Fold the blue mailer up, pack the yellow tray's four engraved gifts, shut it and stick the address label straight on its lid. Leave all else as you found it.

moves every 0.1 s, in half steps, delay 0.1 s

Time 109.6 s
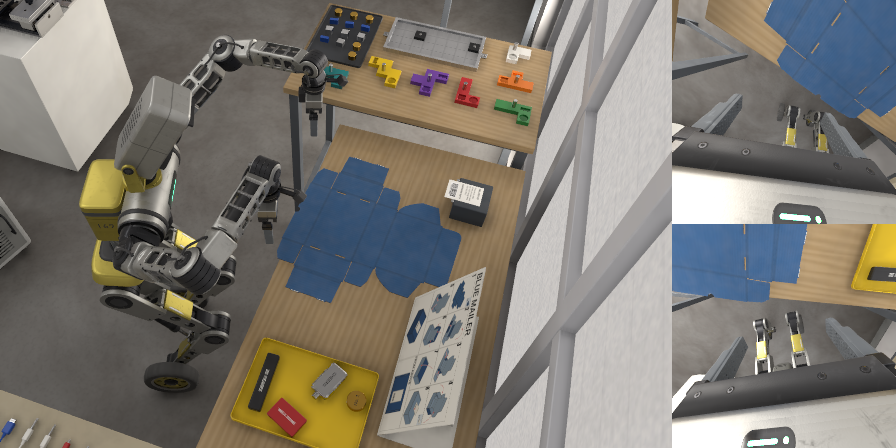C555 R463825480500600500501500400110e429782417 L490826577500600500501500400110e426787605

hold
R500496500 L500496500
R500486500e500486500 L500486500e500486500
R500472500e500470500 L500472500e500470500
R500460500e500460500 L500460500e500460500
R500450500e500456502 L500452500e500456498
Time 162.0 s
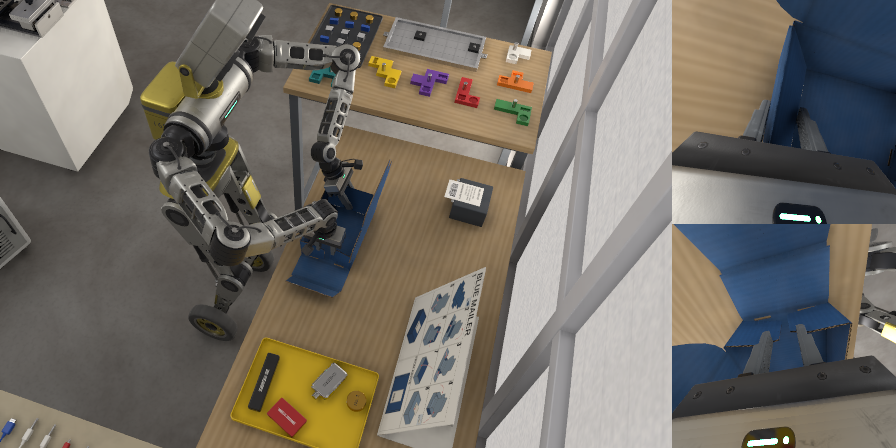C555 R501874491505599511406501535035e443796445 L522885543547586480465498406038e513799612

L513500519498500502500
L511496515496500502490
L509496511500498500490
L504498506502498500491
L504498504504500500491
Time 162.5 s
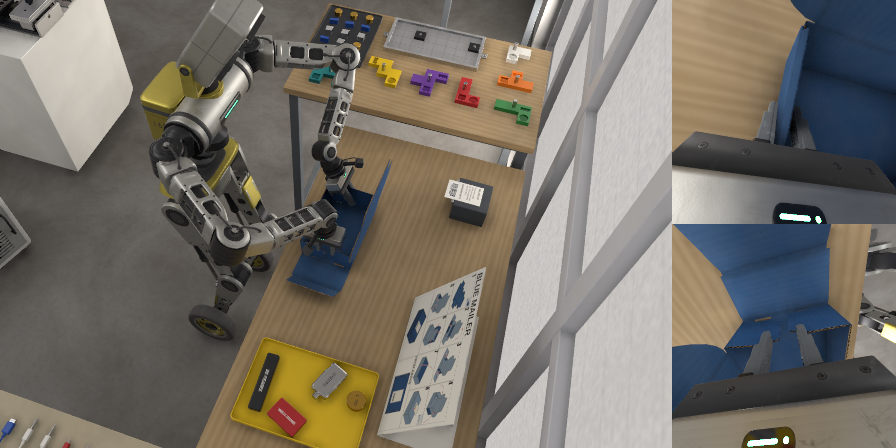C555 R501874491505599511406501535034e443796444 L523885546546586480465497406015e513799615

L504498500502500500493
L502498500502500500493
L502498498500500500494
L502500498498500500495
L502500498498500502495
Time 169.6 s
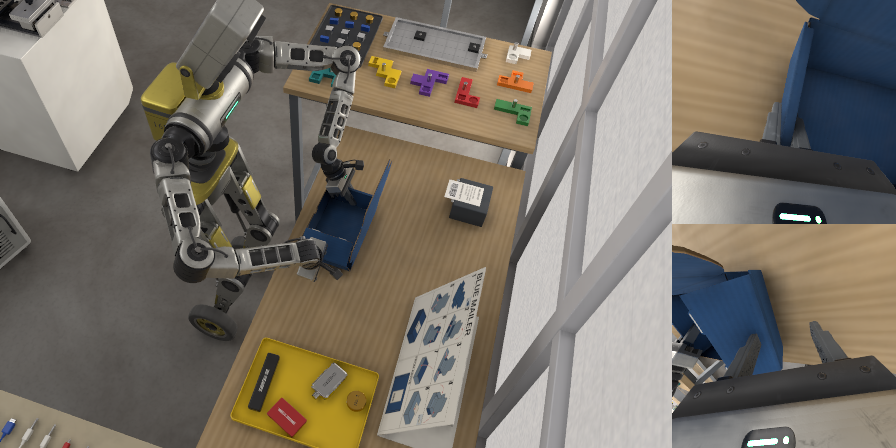C555 R496873479515591539468541415070e424799434 L524887546547587482465500406009e513799614

R525500562505502490500
R524496560505508484484
R520502551498512478500
R515512541490512475472
R510522525474512478500e527486510
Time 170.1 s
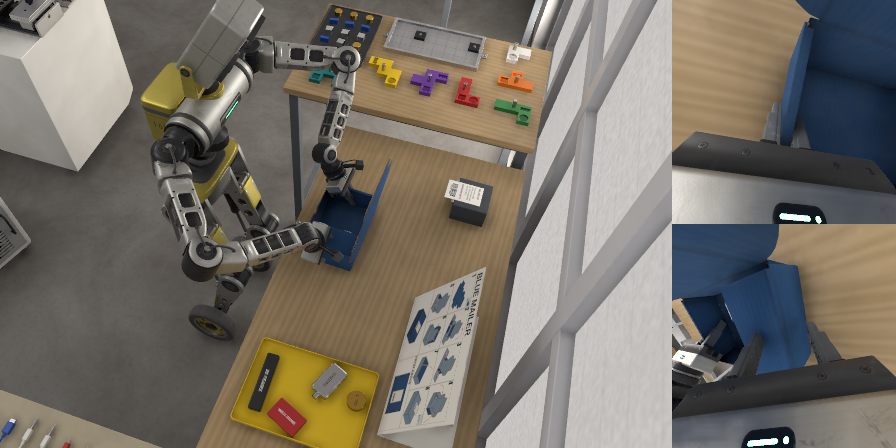C555 R502873493532588536469546417051e428800436 L524887546547587482465500406009e513799614

R505530510457512483500e543490519
R506536500447512486500e552512528
R508544495447510486495e555532536
R509540491453506487500e549534537
R507536487459504493491
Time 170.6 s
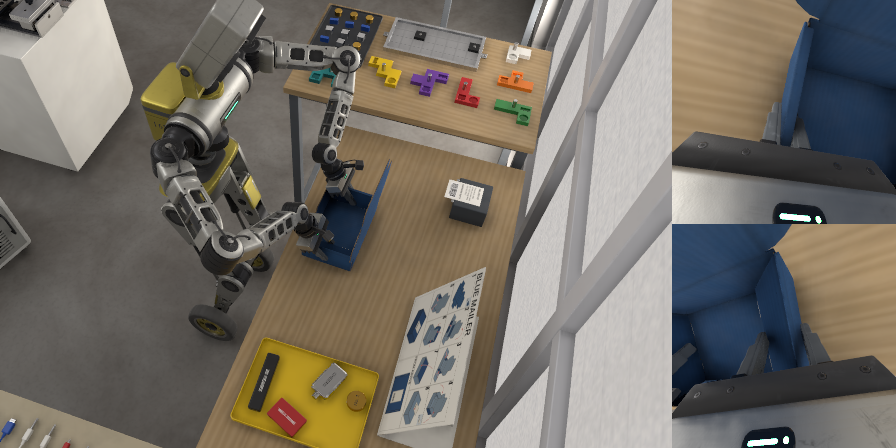C555 R503883494546589494466512407046e440804444 L524887546547587482465500406009e513799613

R503524484474502498500
R501516482488500501487 L500504500
R498506478498500500500
R497498480504500498493
R497494484
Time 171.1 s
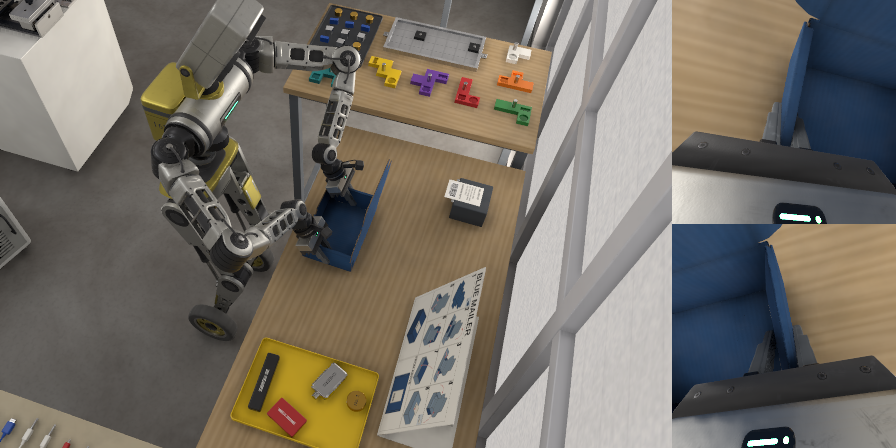C555 R503886491548586485466503406022e442805445 L524887545547587482465499406009e513799613

R499494490500502500490
R502496494498502502490
R502498496498502502492
R502498498498500500492
R502498500500500500494
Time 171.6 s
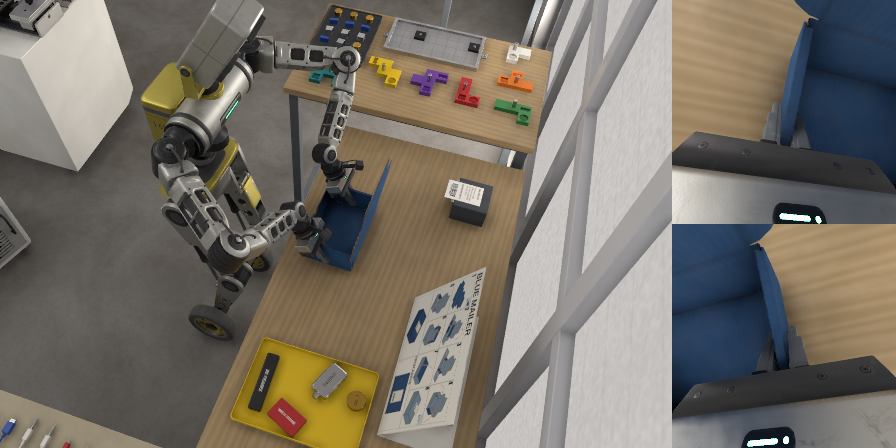C555 R503885490547587484465502406012e442805445 L524887545547587482465499406009e513799613

R502498500500500500494
R502498500500500500495
R502498500502500498495
hold
hold
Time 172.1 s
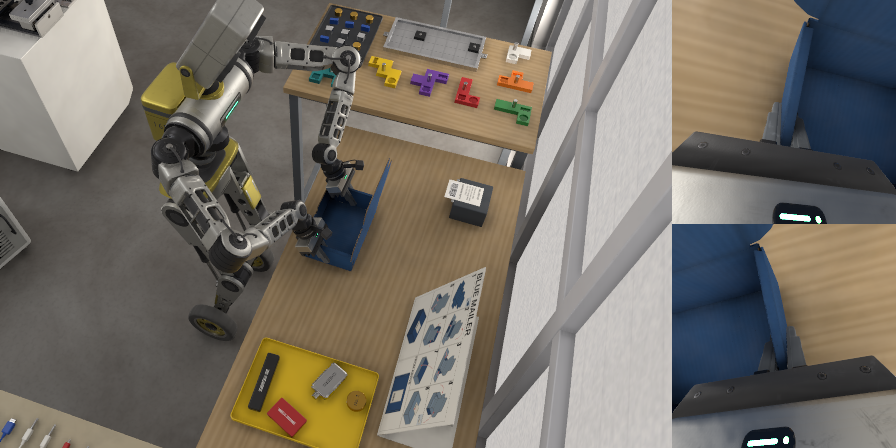C555 R503885490547587483465500406009e442805445 L524887546547587482465499406009e513799614

hold
hold
hold
hold
R500512500502500498508
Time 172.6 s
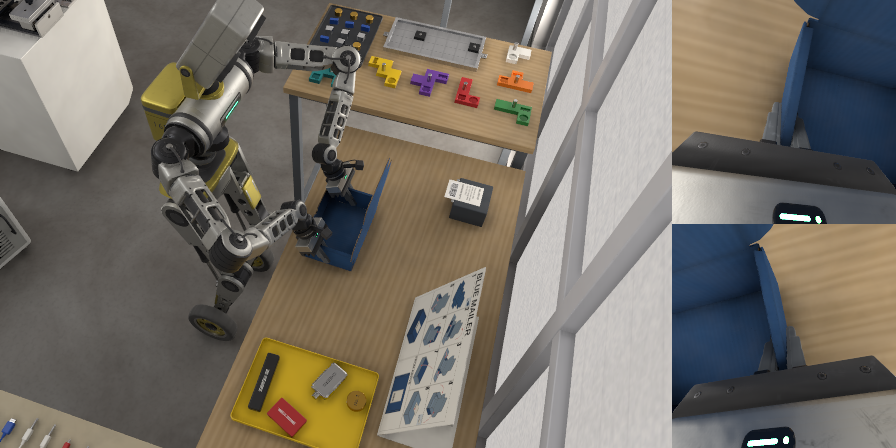C555 R503885490547587482465500406009e442805445 L524887546547587482466499406009e513799613

R500524500
R498528498500502500500
R498534498498502504508
hold
R498528498500500502500
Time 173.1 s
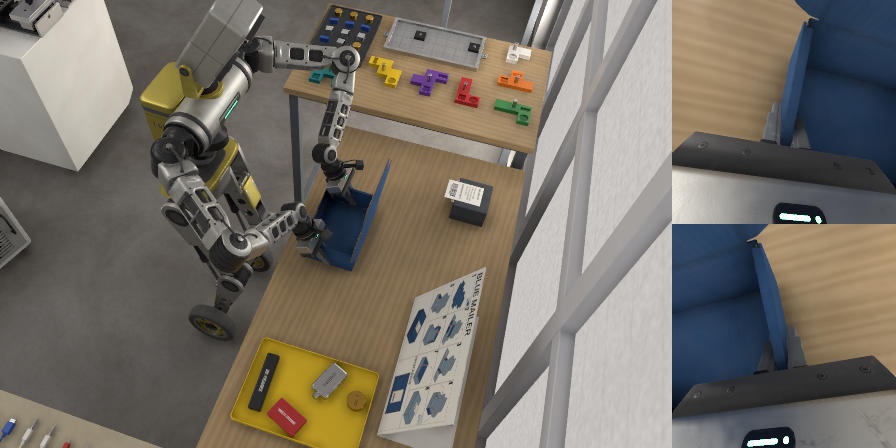C555 R503887490546587483465500406010e443806446 L524887546547587483466500406009e513799613

hold
R498524498498500498500
R498524494494500500500
R497524492488500503510
R495524486480500505507
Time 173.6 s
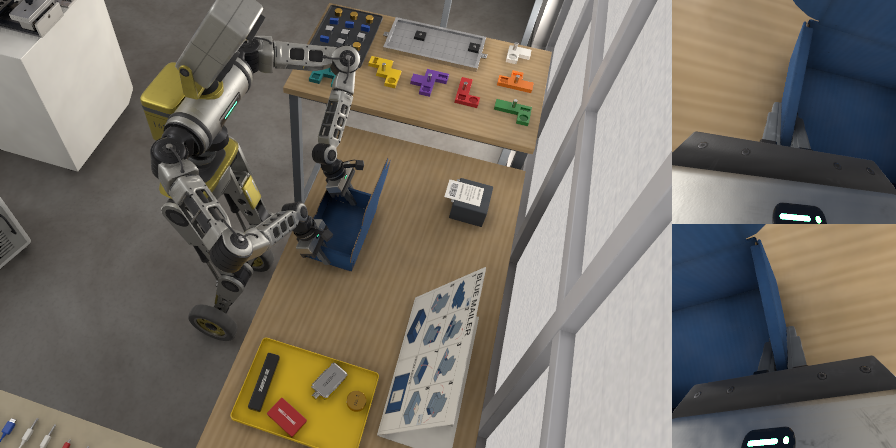C555 R503888490545587481465498406020e443806446 L524887546547587483466500406009e513799613

R495522484476500506507
R495522488482502503500
hold
hold
hold
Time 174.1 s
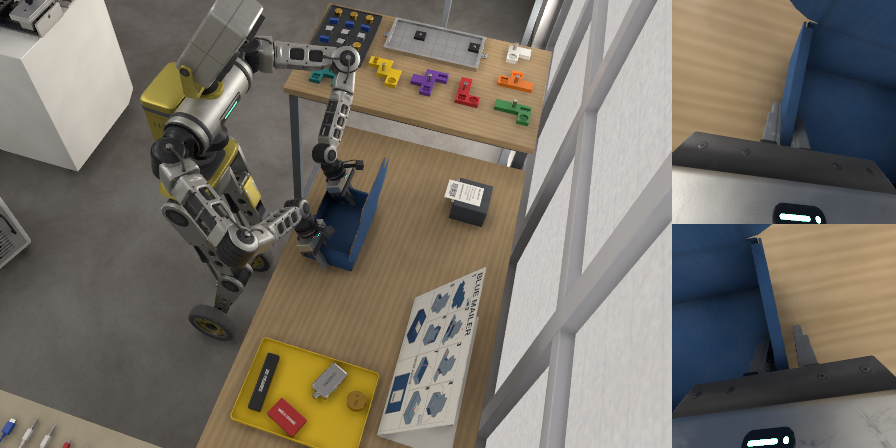C555 R502888488542587473466488407027e446806449 L524887546547587483466500406009e513799613

hold
R500522494496500498504 L500504500500502500521
hold
hold
R500522494496502496500
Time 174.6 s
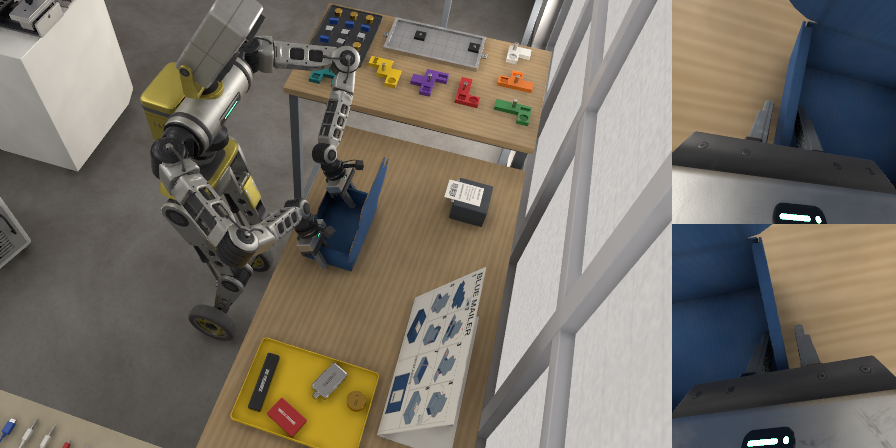C555 R502888488542587473466487407031e446806449 L524887546547587482465500406030e513799613

R488502501 L492486505
R471466514 L475454512
R458432525 L463428515
R456412529 L457420515
R456414529 L457422515
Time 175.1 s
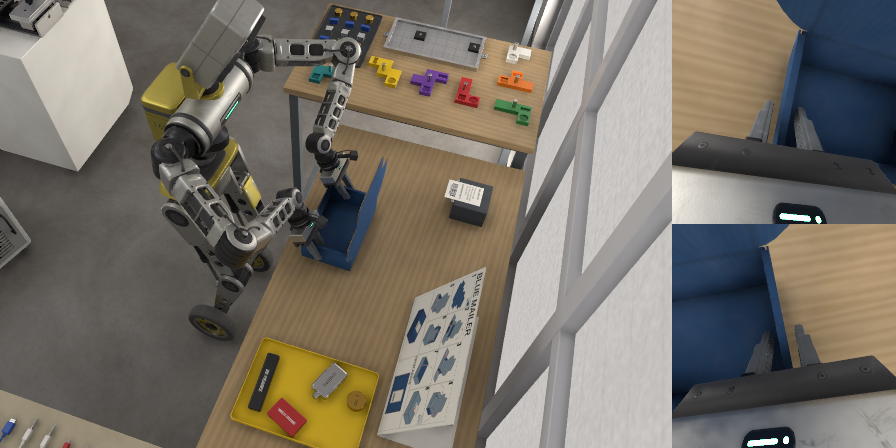C555 R495875493543586472465487407031e445801447 L516874549547587482465500406030e513792618

R456414527 L459424515
R458406523500500504500 L454422523505500510500
R463396517505500510500 L443420538510498525500
R467388512511498515500 L435418549515498537500
R467386510516496521500 L431418551517500545500
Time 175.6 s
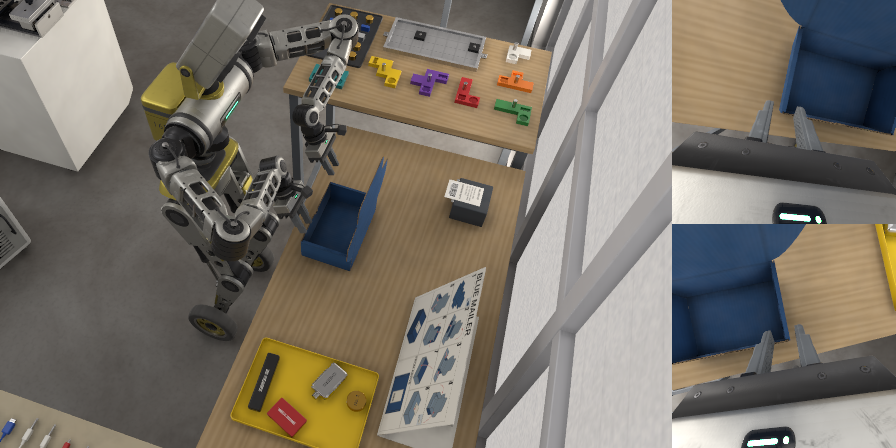C555 R484848498538589476466489406031e442787444 L502852557533594488466500406030e510778627

R463386511518496525500 L445436538513502537500e477454540
R457386511518496527500 L473470518507500520500e489476517
R457384511518496525500 L494494504502500506500
R461384511516496521500e470444498
R469410508511496515500
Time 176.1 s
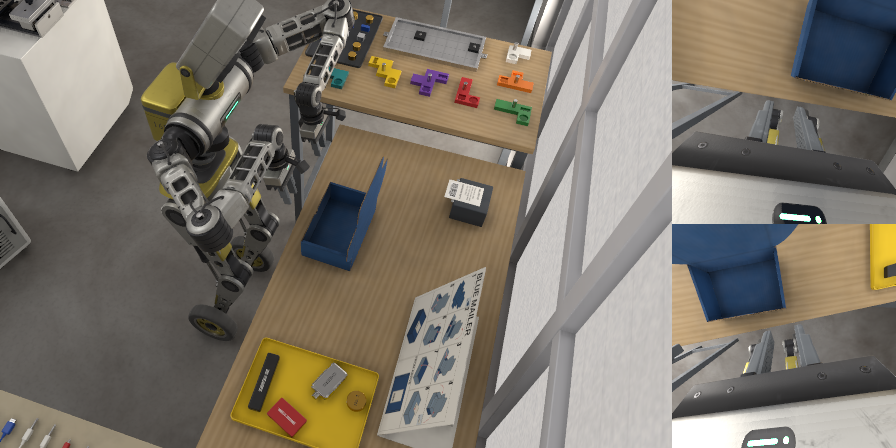C555 R474817501520598492471498404031e433771441 L495844562516598493465500406030e507772633

R484456505
R496490502
R500500500
hold
B500500502
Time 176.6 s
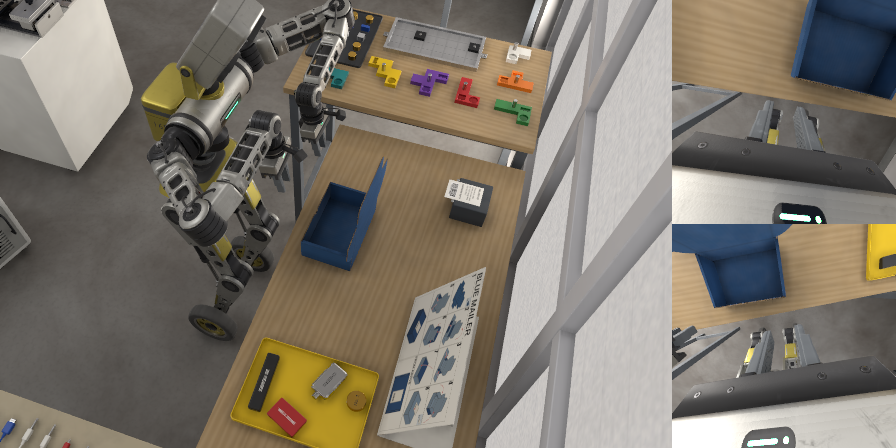C555 R472811502517598494472499404031e432769441 L495844562516598493465500406030e507772633

B500500506
B500500513
B500500520
B500500527
B500500534
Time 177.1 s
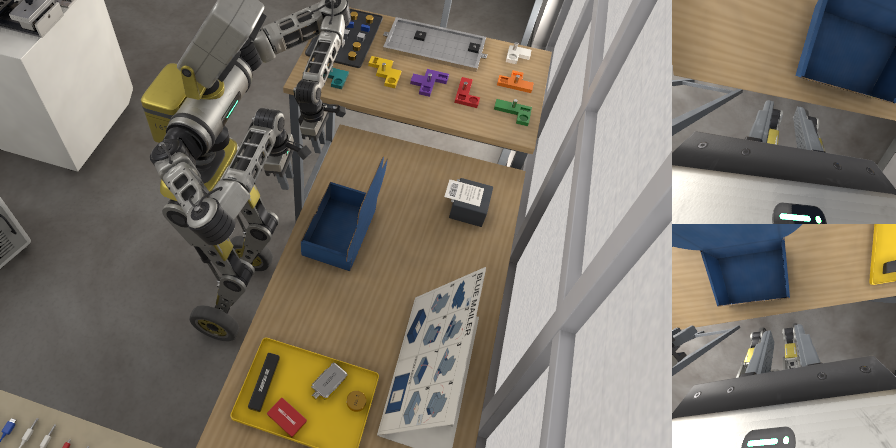C555 R475811505517598495478499402031e439769442 L495844568517598494470500404030e503772639

R500500502 B500500540
B500500546
B500500551
B500500557
L498500502 B500500562
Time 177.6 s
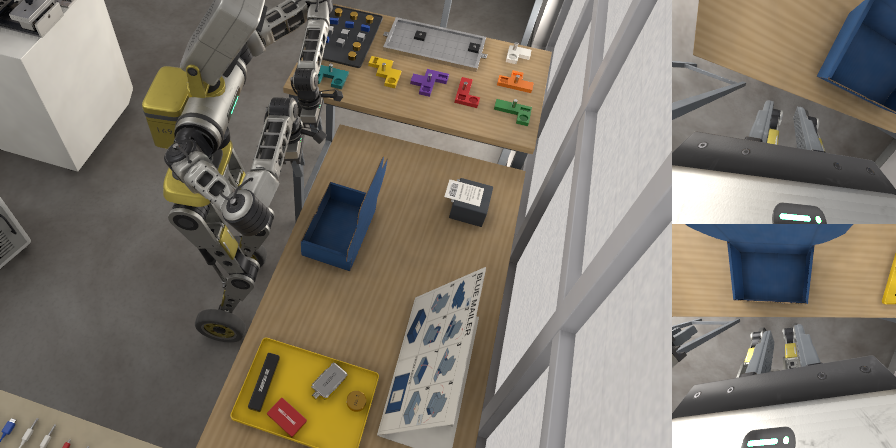C555 R484811519517598498496499400031e460769450 L492844583518598497488500401030e487772655

B500500567
B500500570
B500500574
B500500577
R500500502 B500500580
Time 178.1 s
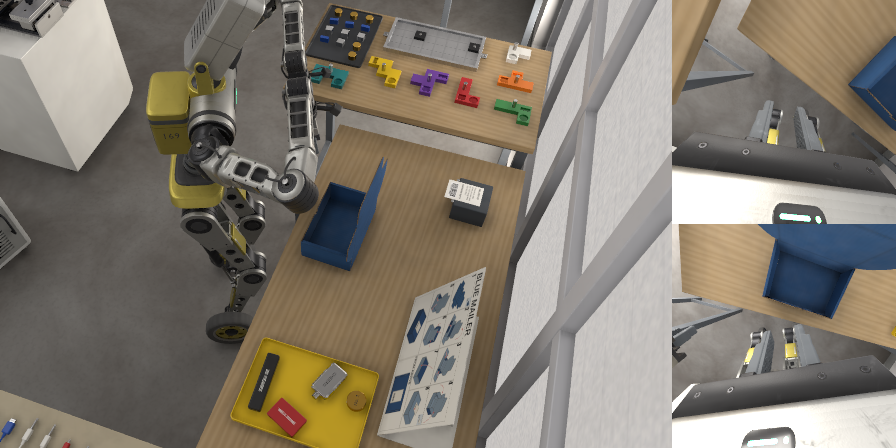C555 R492811541517598503523499403031e488769469 L482844605518598502516500401030e458772673

B500500581
L500500500500498500500 B500500583
B500500583
B500500584
B500500583
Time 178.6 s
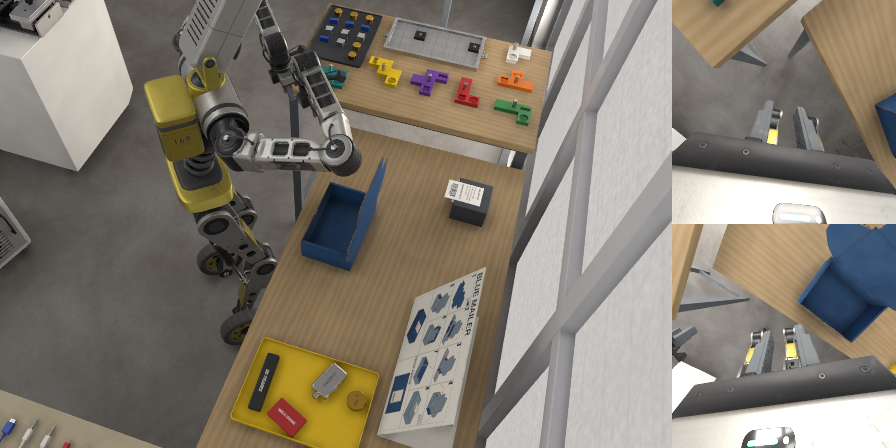C555 R494811569515598508552499415031e513769498 L465844627516598508546499411030e421772683

B500500583
B500500581
B500500579
B500500576
B500500573
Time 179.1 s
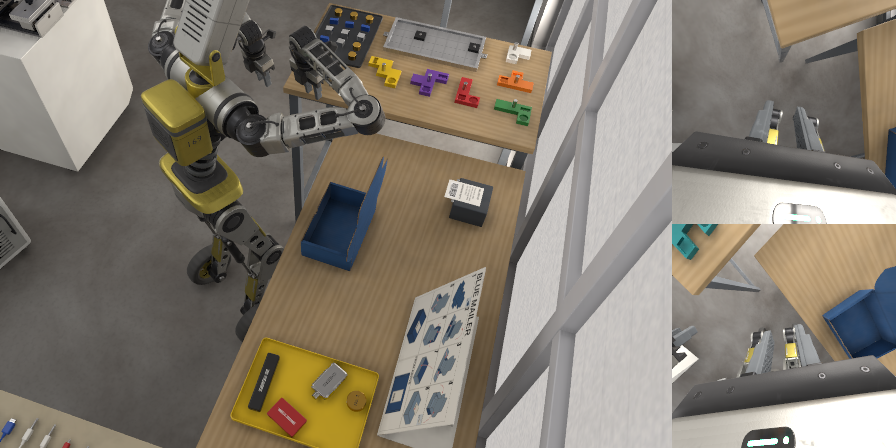C555 R488811595512598512576499435031e526769533 L442844641513598512571499429030e383772681

B500500569
B500500565
B500500560
B500500555
B500500550
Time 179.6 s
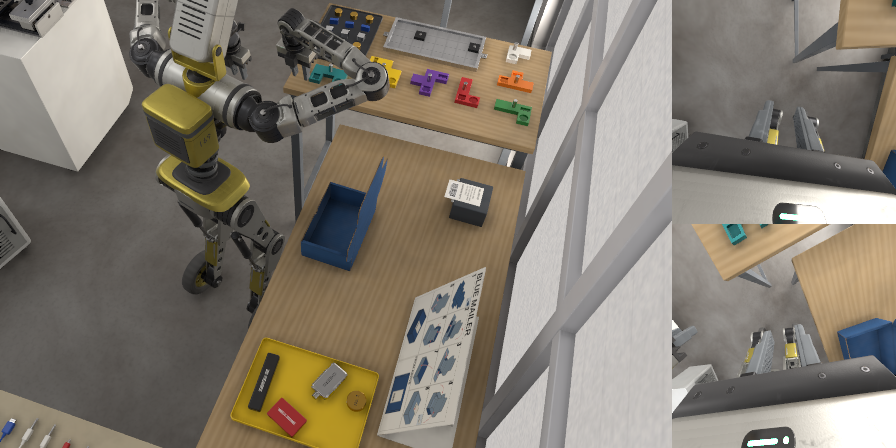C555 R477811613509598515589499455031e529769562 L422844647510598515586499448030e355772672

R502500500 B500500544
B500500538
L502500500 B500500532
R500500498 B500500525
B500500518
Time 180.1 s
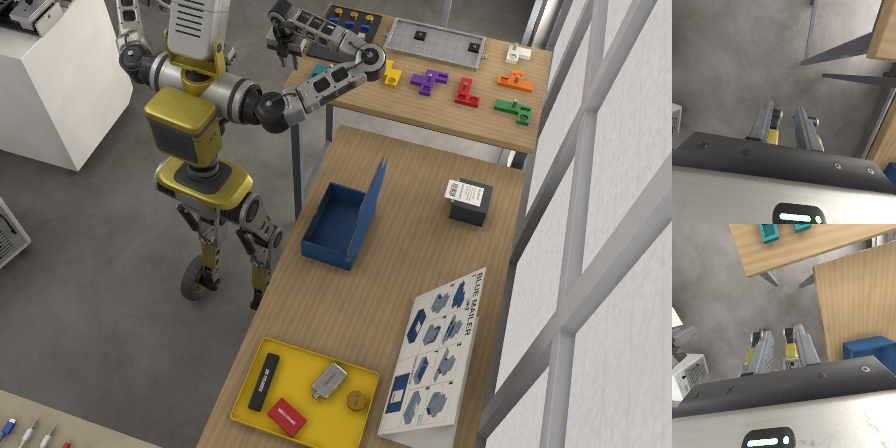C555 R469811622507598516594499467031e528769579 L410844648507598516592499461030e340772664

R502500498 L502500500500502500500 B500500511
hold
B495500494
B487500481
B478501468
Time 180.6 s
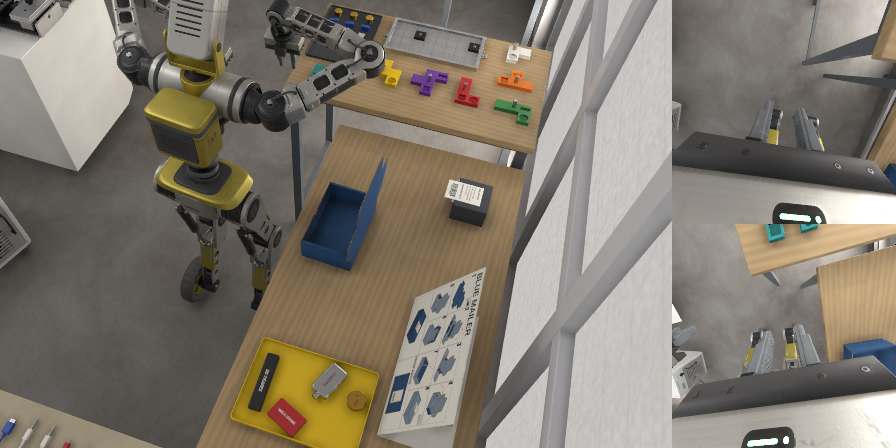C555 R469811619507598516594499467031e528769576 L410844646508598516591499459030e340772662

B470501456
R500500498 B463502446
B458502438
L500500498 B453503431
B450503427
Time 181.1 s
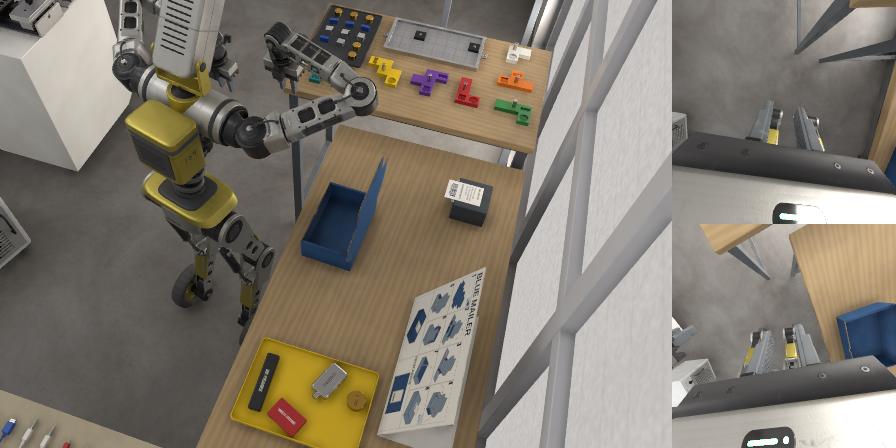C555 R470811587510598514585499448031e518769532 L418844625511598514581499441030e353772656

R500498498 B449504425
L500500500 B450504425
B451504428
B455503433
B460502441
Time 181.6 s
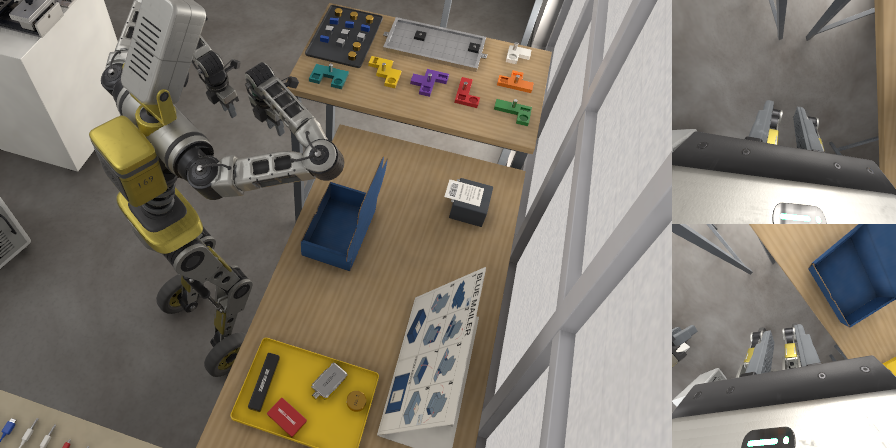C555 R461811545514598511568499426031e492769479 L421844597514598511562500421030e368772644

R500502502 L500500502 B467501450
B474501461
L500500502 B482501474
R500500504 B491500487
hold
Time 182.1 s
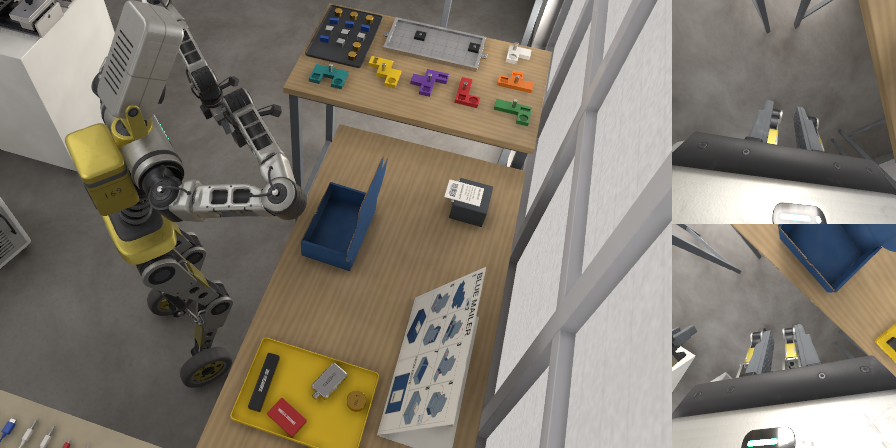C555 R452811527515598509557499418031e475769458 L420844583516598509551500414030e373772637

hold
L500500502
hold
hold
hold
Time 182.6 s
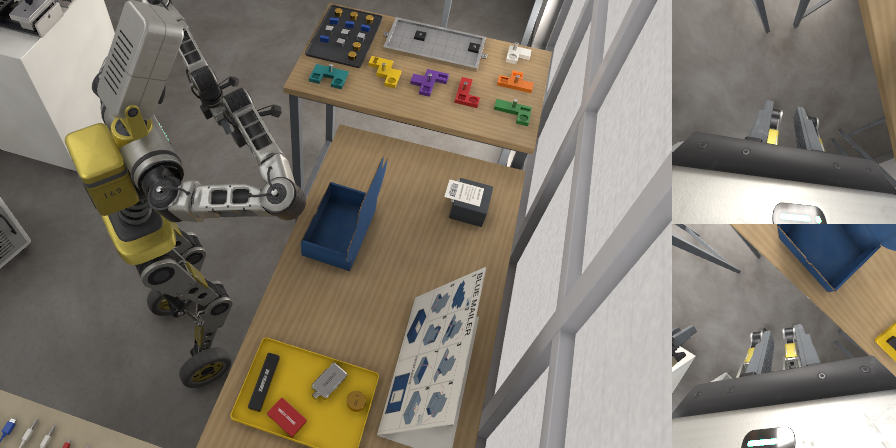C555 R453811527515598509557499418031e475769458 L420844584516598509551499414030e373772637

R504504496
R524518470
R550534440500502500540
R564544419500506500540
R566544409500512500540
R561544397500522500500
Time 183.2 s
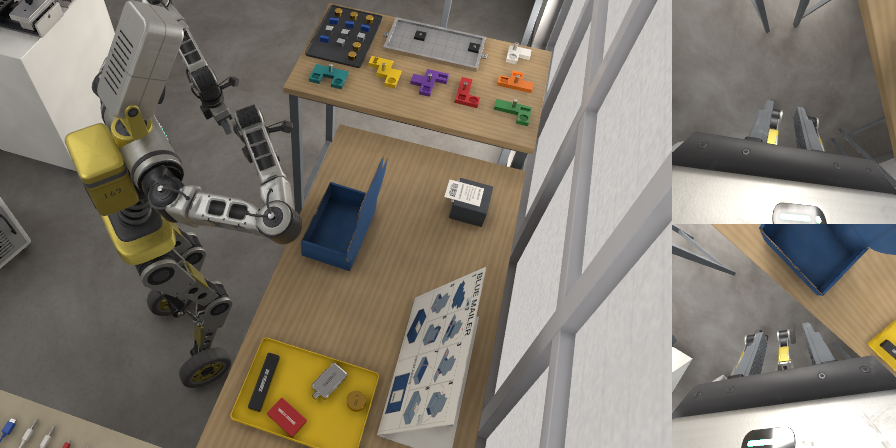C555 R464819514515598509555499416076e470780437 L420844584516598508551499414030e372772637

R556544382500530500500
R549542368500534500500
R542542363498534500500
R528542358498534498500
R512542357500534498500e364530426 Le500498500
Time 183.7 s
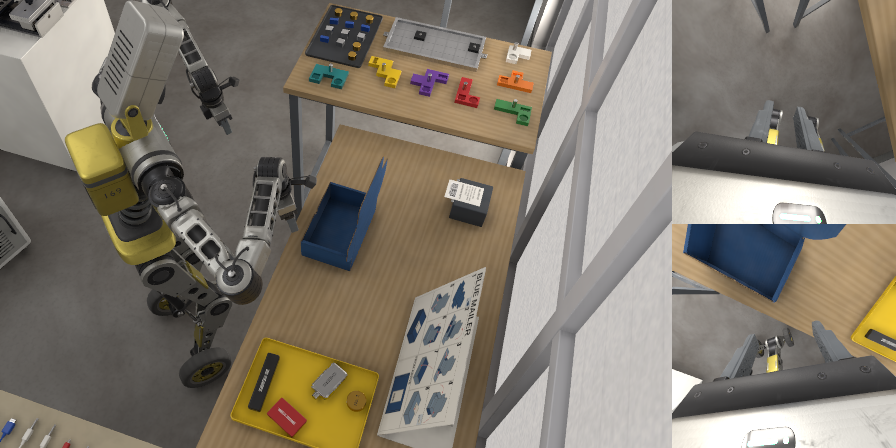C555 R477830480517599505529500404076e442790407 L420844584516598508551499414030e372772637

R498542362500534500500e364526444
R489544368500534500500e371522465
R485544375498534500500e378516477
R486542383500534500500e395512489
R488542391500534500500e416508498
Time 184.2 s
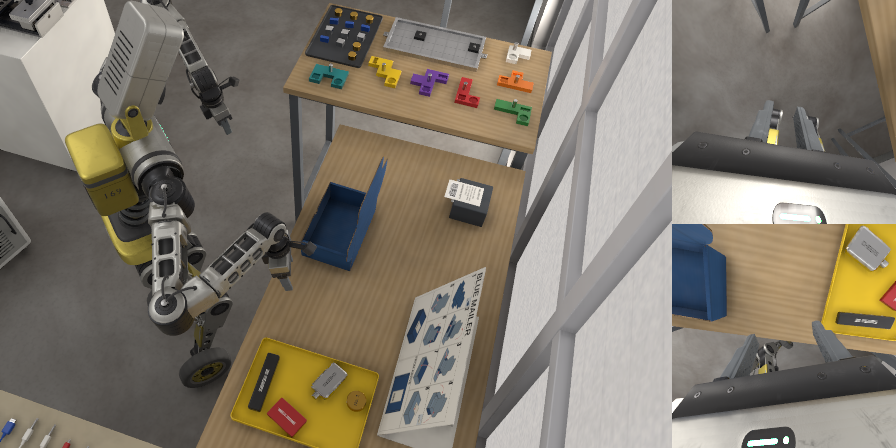C555 R475842443517598499498500400076e408795398 L420843584516598508551499414030e373772637

R488544395498534500500e434506503
R489542399498534500500e444504504
R491542402500534500500e458506505
R495542406500534500500
R497544406498534500500
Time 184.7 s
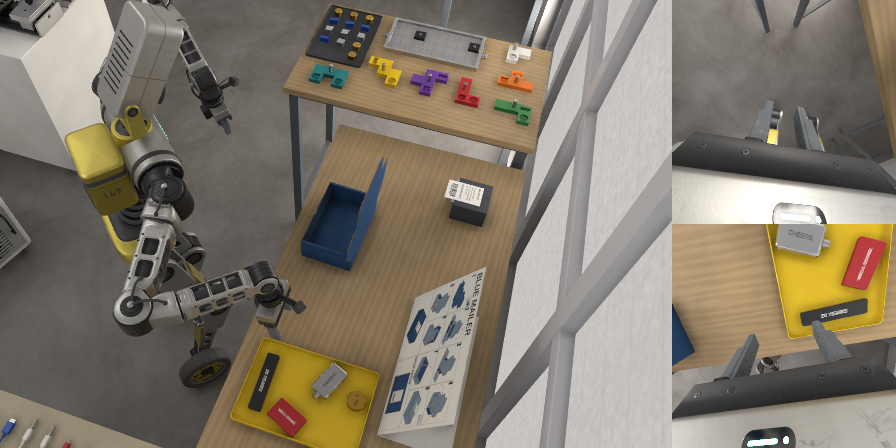C555 R473854415516599495466500406076e394797399 L420844584516598508551499414030e373772637

R501544404498534498500e494510502
R507542399500534498500e506518502
R513542395500532500500e520514499
R516542393500530500500e530514498
R518542392500520498500e540514497
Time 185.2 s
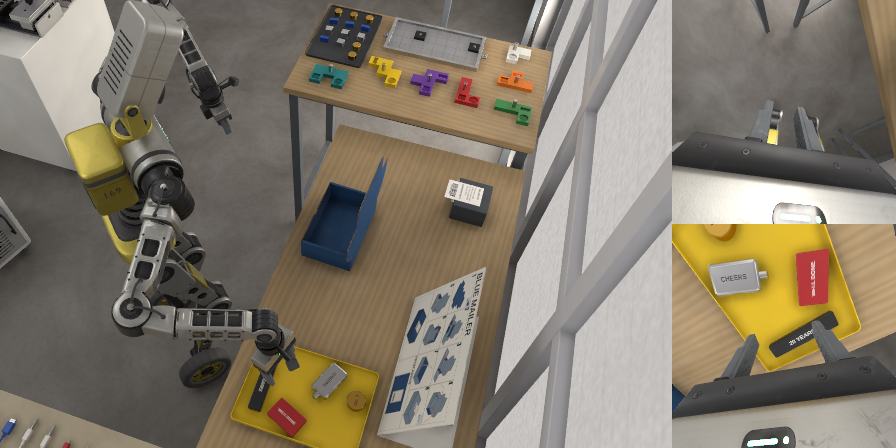C555 R474866388513599490439500421076e397800399 L420844584516598508551499414030e373772637

R519540398498506498500e542514499
R512524437
R505506480
R502498500
hold
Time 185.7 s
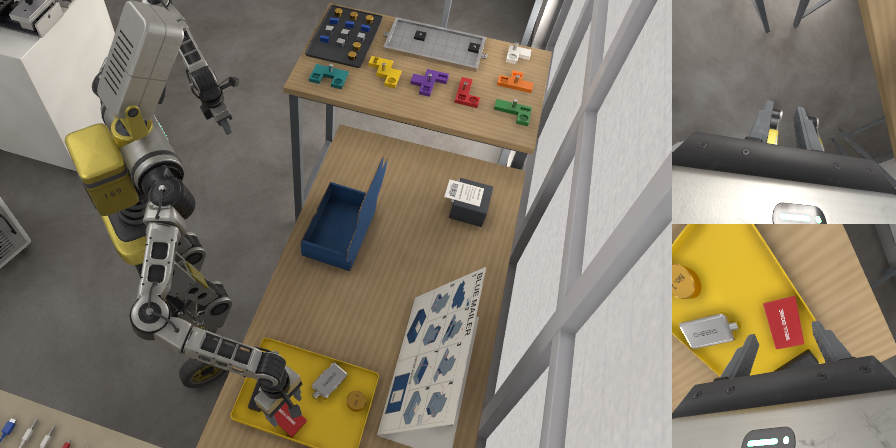C555 R477873370513598489434500425076e403802399 L420844584516598509551499414030e373772637

hold
hold
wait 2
R502500502
hold
hold
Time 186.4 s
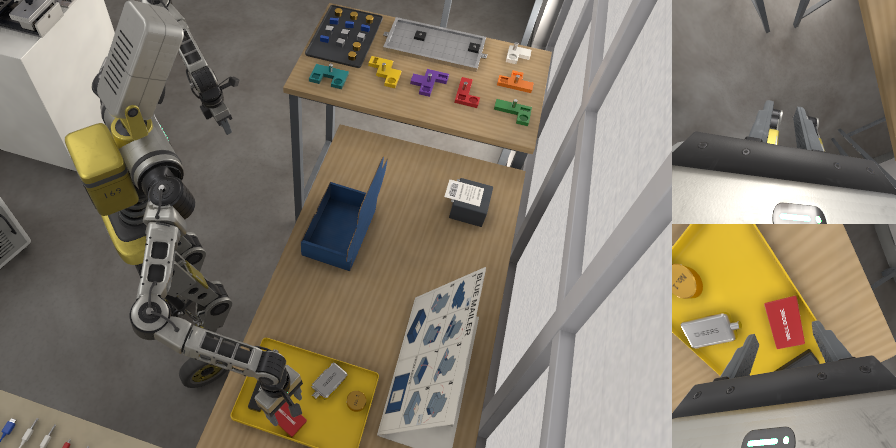C555 R477873371513598488434500425076e403802399 L420844584516598509551499414030e373772637

hold
R500534502
R500568504
R500574502e516528505
R500558500
R500532500
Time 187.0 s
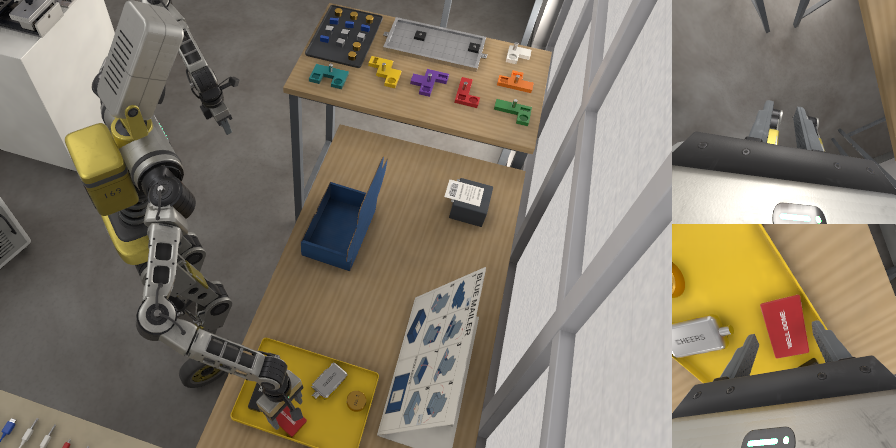C555 R477886371513598488434500425076e406807400 L420844584516598509551499414030e373772637

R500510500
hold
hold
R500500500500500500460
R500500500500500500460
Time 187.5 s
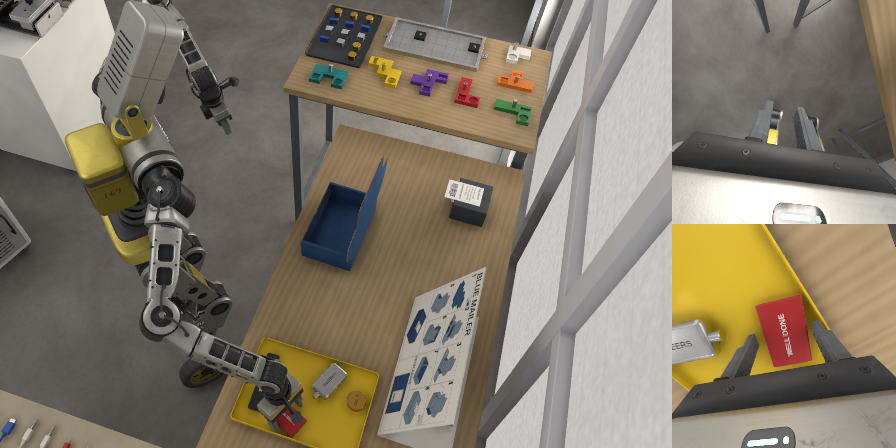C555 R477888371513598488434500425058e407807400 L420844584516598509551499414030e373772637

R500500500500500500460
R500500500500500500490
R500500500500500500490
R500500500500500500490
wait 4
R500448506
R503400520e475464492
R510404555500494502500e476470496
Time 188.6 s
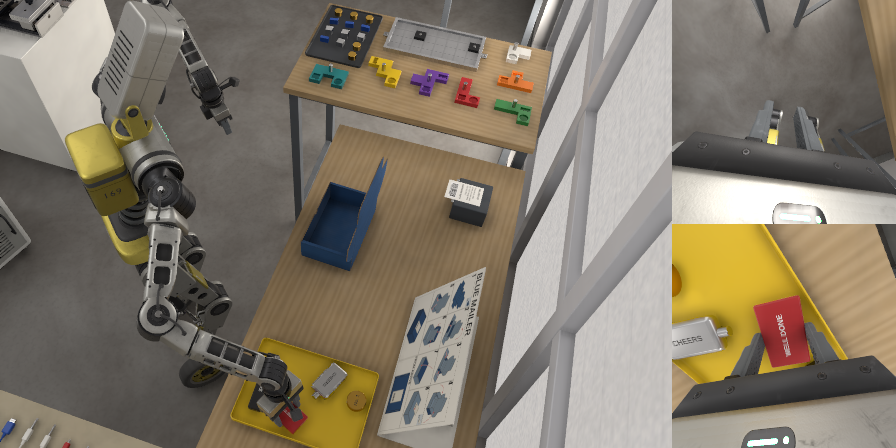C555 R478878373514598488434500425058e404803399 L420844584515598509551499414030e373772637

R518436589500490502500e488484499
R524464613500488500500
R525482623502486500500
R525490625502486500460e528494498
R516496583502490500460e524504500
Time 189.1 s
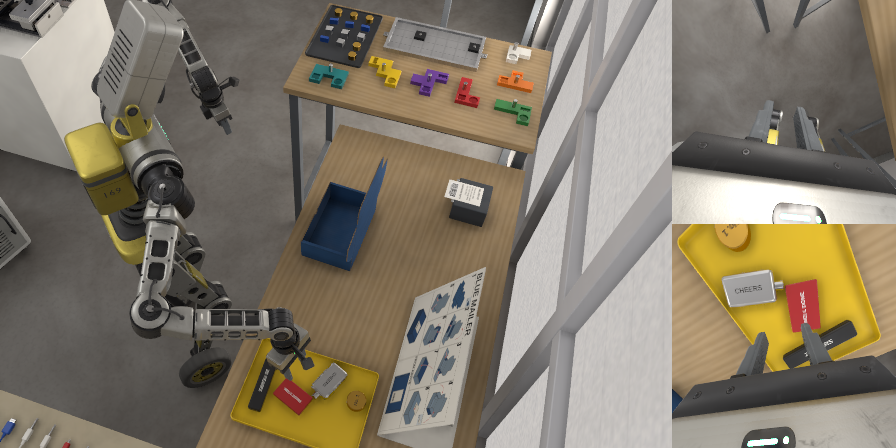C555 R484868402515598490443500418045e405799398 L420844584516598509551499414030e373772637

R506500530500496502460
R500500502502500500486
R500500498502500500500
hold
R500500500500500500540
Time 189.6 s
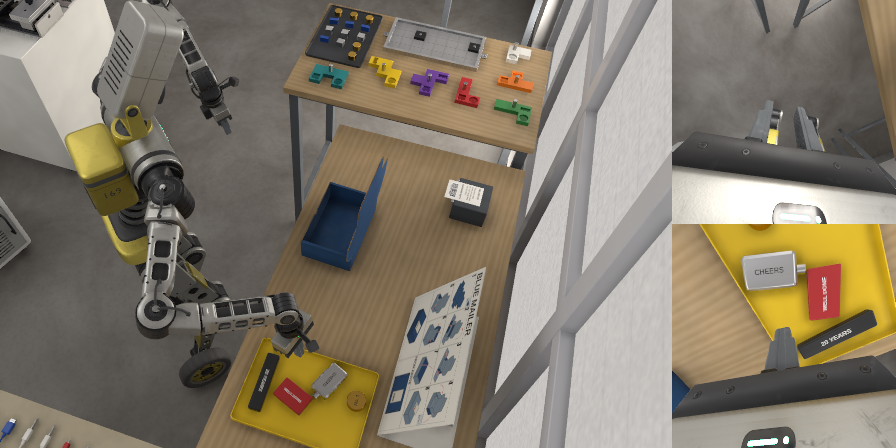C555 R484867406514599491445500417000e407800399 L420844584516598509551499414030e373772637

R494508474500502500540
R487518435500506500540
R482524411500510500540e482508501
R481524407500512500532e486510501
R485518431500508500500e494506500
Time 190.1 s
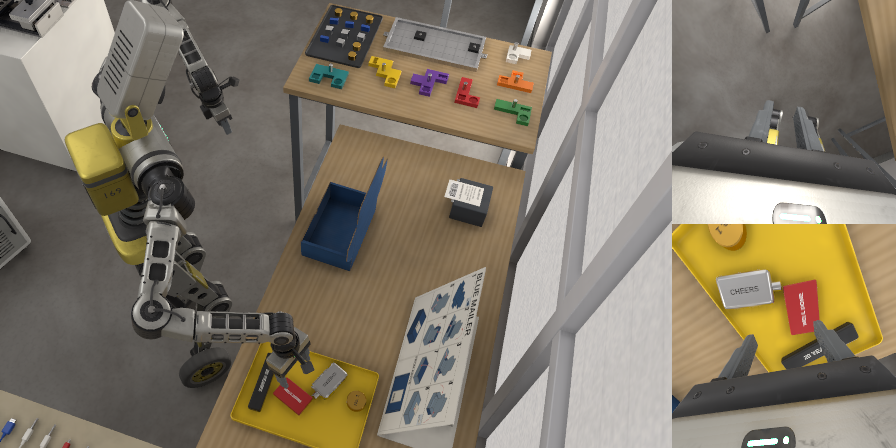C555 R481872389514599490439500421085e404801399 L420844584516598509551499414030e373772637

R494508468e500502500
Re502500500
hold
hold
hold
hold
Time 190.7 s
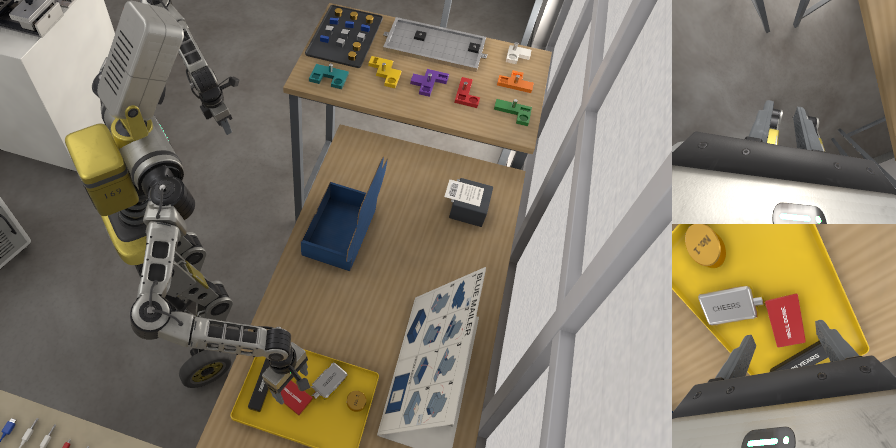C555 R480873385513599490438500421085e403801399 L420844584516598509551499414030e372772637

hold
R498500500
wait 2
R500506498
R498536498
R498564498e514518503
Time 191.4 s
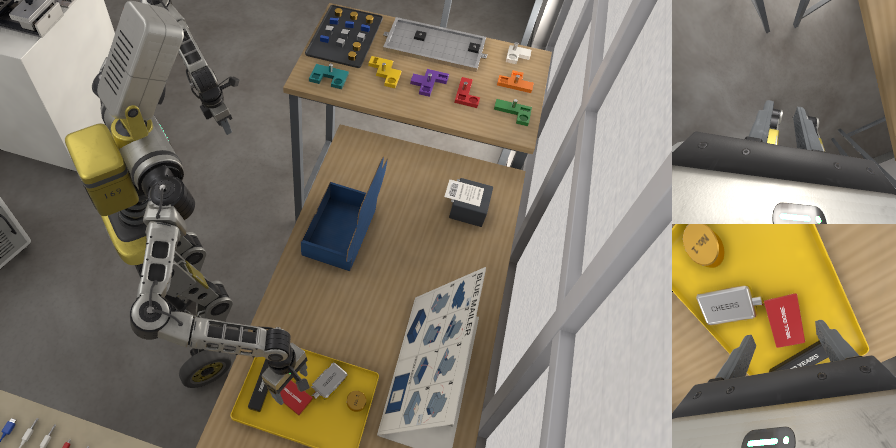C555 R480876385513599490438500421085e404801399 L420844584516598509551499414030e372772637

R500570496e514524505
R500560498
R500534500
hold
hold
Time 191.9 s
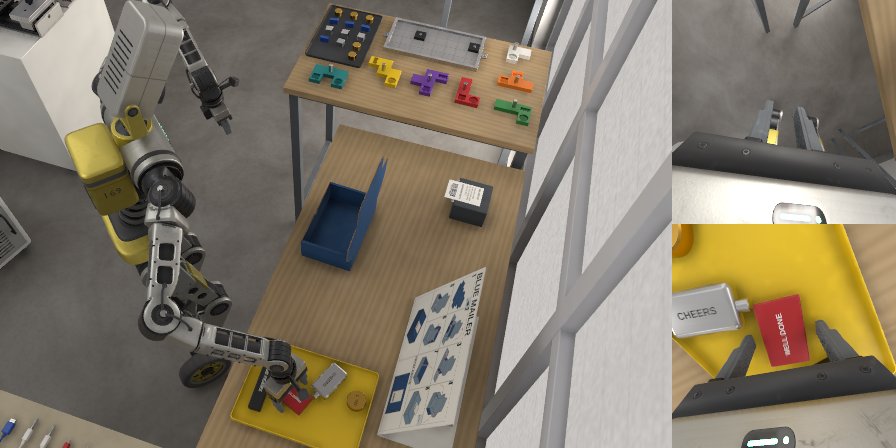C555 R480889385513599490438500421085e407805399 L420844584516598509551499414030e373772637

R498500500500500500460
R498500500500500500460
R500500500500500500460
R500500500500500500490
R500500500500500500490
R500500500500500500490
